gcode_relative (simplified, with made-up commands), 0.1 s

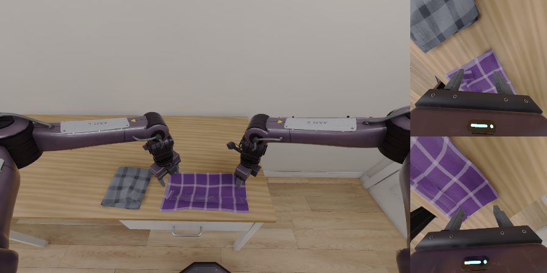R 471 -163 888, 0 0 -100, 77 -64 0, 68. L 477 150 890, 0 0 -100, 77 -63 0, 69. Base. Head 0 45. Camera 138 0 1477, 70 0 -71, 0 -100 0

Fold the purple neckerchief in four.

T1 G91 G1 X7.0 Y-1.5 Z-1.7 A-0.1 B0.3 C3.9 S63.3
T2 G91 G1 X6.9 Y0.7 Z-2.5 A0.0 B-0.1 C3.7 S63.5
